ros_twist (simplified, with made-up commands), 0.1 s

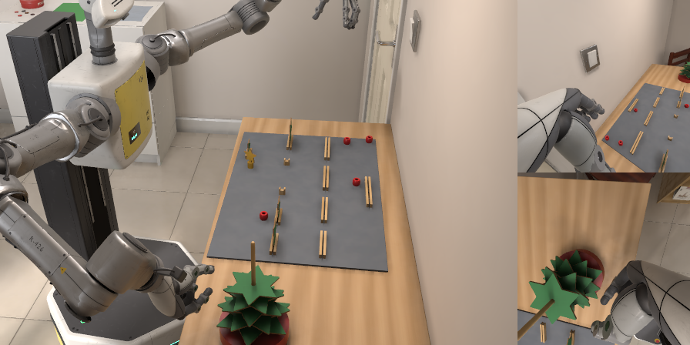R 499 -595 132, 43 86 -29, -7 -29 -95, 17, tips 15 28 134, 16 74 135, 7 47 80, -11 44 71. L 639 330 350, -22 -37 -91, -86 52 0, 104, tips 9 10 133, 25 -112 135, 6 -113 135, -11 -113 131. Base. Camera 749 -1334 893, -16 82 -55, 98 19 -1

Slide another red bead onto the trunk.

right_twist: {linear: {x: -0.048, y: 0.215, z: -0.048}, angular: {x: -0.75, y: 0.01, z: 0.63}}
right_gripper: {position: 0.017}
right_thumb: {thumb_x: 0.000, thumb_y: 0.000, thumb_z: 0.000}
right_index: {index_x: 0.000, index_y: 0.000, index_z: 0.000}
right_middle: {middle_x: 0.000, middle_y: 0.000, middle_z: 0.000}
right_ring: {ring_x: 0.000, ring_y: 0.000, ring_z: 0.000}
left_twist: {linear: {x: 0.000, y: 0.003, z: -0.001}, angular: {x: 0.00, y: 0.00, z: 0.00}}
left_gripper: {position: 0.104}
left_thumb: {thumb_x: 0.000, thumb_y: 0.000, thumb_z: 0.000}
left_index: {index_x: 0.000, index_y: 0.000, index_z: 0.000}
left_middle: {middle_x: 0.000, middle_y: 0.000, middle_z: 0.000}
left_ring: {ring_x: 0.000, ring_y: 0.000, ring_z: 0.000}
cmd_vel: {linear: {x: 0.000, y: 0.000}, angular: {z: 0.00}}
